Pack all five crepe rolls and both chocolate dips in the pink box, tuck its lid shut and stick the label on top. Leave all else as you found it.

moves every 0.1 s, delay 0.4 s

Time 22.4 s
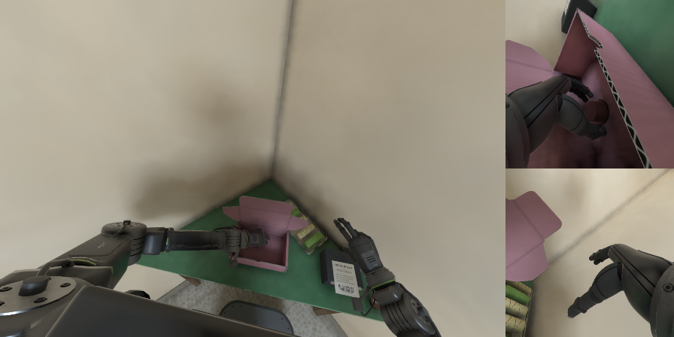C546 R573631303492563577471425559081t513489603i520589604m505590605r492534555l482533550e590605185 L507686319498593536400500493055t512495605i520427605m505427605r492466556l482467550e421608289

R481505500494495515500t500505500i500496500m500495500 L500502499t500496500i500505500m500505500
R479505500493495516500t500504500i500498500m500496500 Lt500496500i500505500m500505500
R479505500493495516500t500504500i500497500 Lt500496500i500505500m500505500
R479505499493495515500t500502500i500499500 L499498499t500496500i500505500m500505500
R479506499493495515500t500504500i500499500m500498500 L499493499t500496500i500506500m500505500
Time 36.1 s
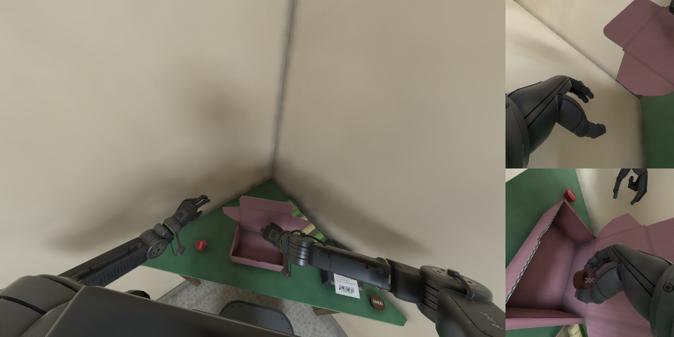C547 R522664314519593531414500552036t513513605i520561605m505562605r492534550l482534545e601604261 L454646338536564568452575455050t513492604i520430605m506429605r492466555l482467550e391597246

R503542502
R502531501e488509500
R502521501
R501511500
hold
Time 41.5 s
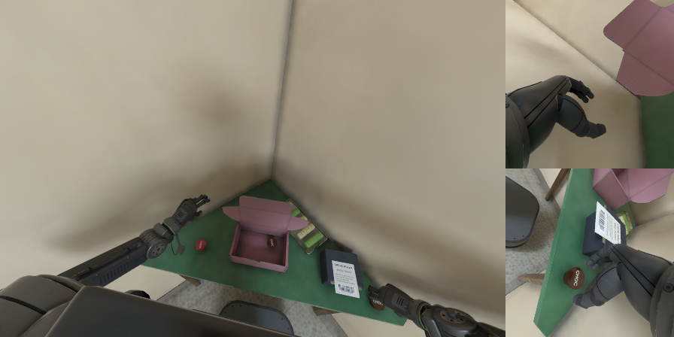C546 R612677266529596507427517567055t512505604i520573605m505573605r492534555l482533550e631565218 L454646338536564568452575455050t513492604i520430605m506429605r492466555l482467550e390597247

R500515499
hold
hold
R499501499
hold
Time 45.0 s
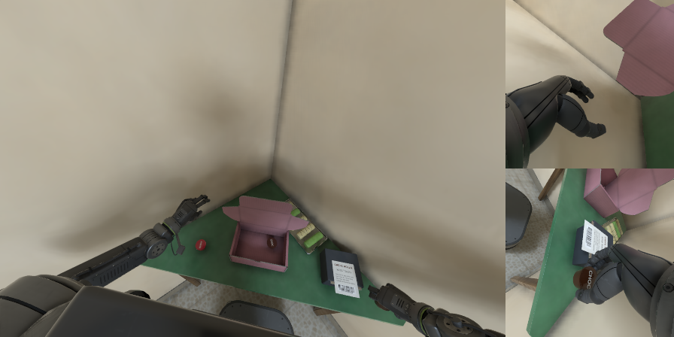C546 R601664267531594513430513570037t513514604i520563605m505563605r491535551l482534546e632557216 L454646338536564569452575455050t513492604i520430605m506429605r492466555l482467550e390597247

R433496529498494498500
R433497530498495499500
R433498531498495500500
R433499531498496501500
R433500532498496502500
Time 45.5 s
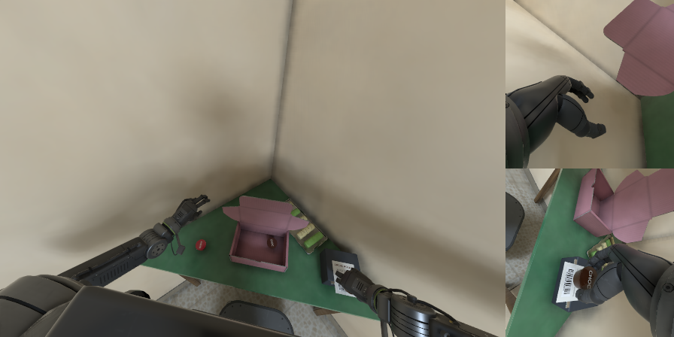C546 R575659277535592515427517566037t512514604i520563605m505563605r492535550l482534545e628577222 L454646338535564568452575455050t513492604i520430605m506429605r492466555l482467550e390597247

R434501531497496502500
R434503531497496503500
R435504530497497504500
R440505528498497504500
R447505524498498504500
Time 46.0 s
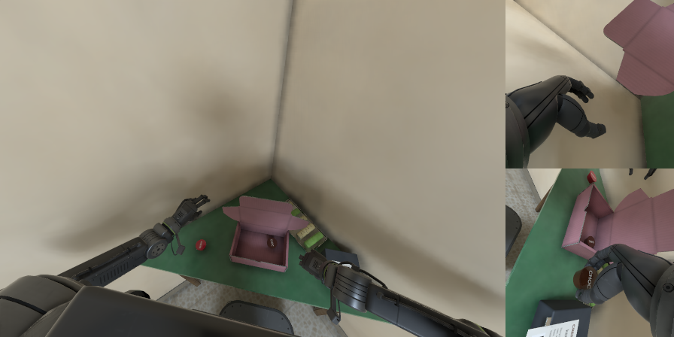C546 R548659289534593514423519561037t512514604i520563605m505563605r492535550l482534545e614602236 L454646338535564568452575455050t513492604i520430605m506429605r492466555l482467550e390597246

R460507518499498504500
R472507512499499503500
R485506506
hold
hold
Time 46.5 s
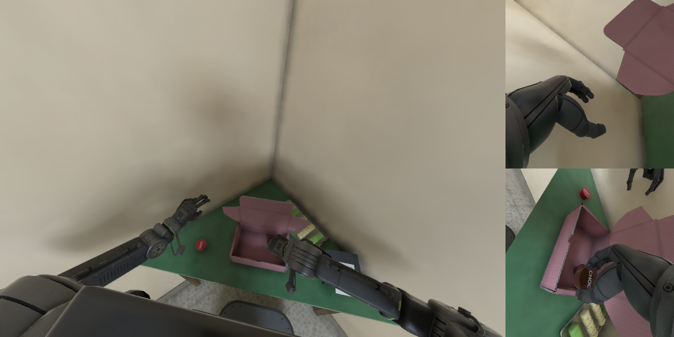C547 R524661301530595511420518557037t512514604i520563605m505563605r492535550l482534545e596614250 L454646338536564568452575455050t513492604i520430605m506429605r492466555l482467550e391597246

hold
R500499499
hold
R501505499t499506500
R502516499
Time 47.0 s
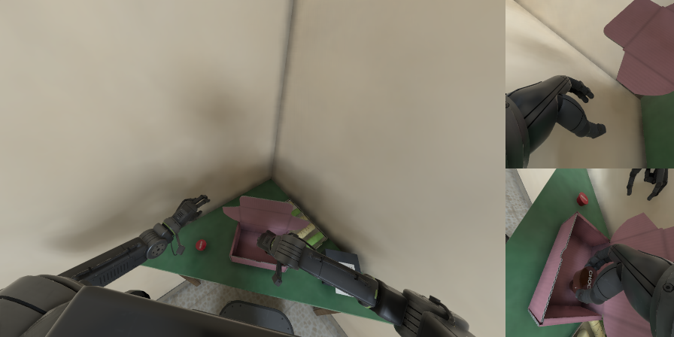C547 R519663303528595511419517557037t512514604i520563605m505563605r492535550l482534545e592615252 L454646338536564568452575455050t513492604i520430605m506429605r492466555l482467550e391597246

R503529500
R504541500
R505546500
R505545500
R504537499
R503526499
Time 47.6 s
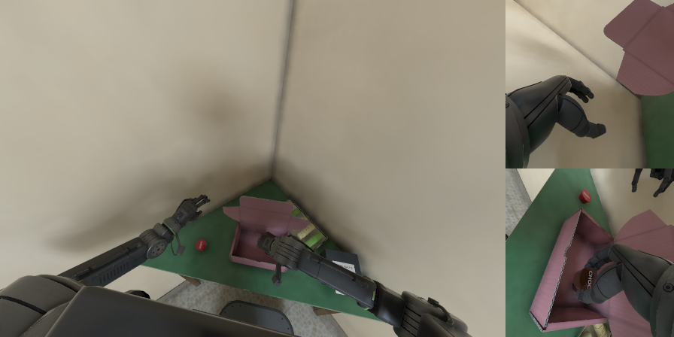C547 R519671304528596511419517557037t511513605i520562605m505563605r492535550l482534545e591616251 L454646338536564568452575455050t513492604i520430605m506429605r492466555l482467550e391597246

R502516499
hold
hold
hold
hold
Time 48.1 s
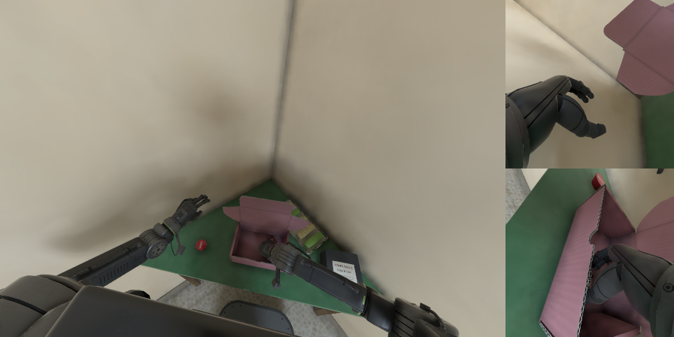C547 R520685304528596511419517557037t511513605i520562605m505563605r492535550l482534545e588618249 L454646338536564568452575455050t513492604i520430605m506429605r492466555l482467550e391597246

Rt501507499i500497500
hold
R501499499
R502499499
hold
hold
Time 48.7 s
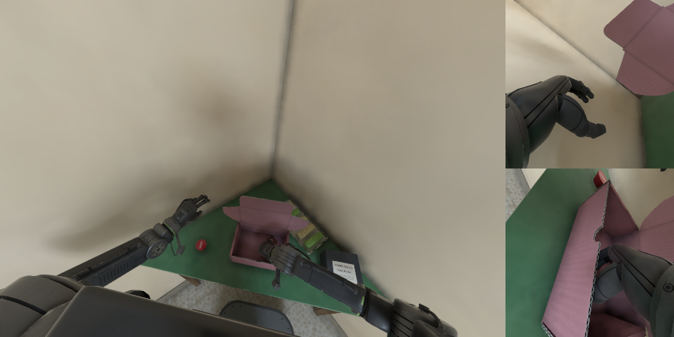C547 R520686304528596511419517557036t512514605i520562605m505563605r492535550l482534545e588619248 L454646338536564568452575455050t513492604i520430605m506429605r492466555l482467550e391597246

hold
Rt501505500i500498500m500497500
R500499499t500502500i500499500m500499500
R500498499t500499500i500501500m500501500
R500497499t500499500i500501500
Rt500498500i500502500m500502500
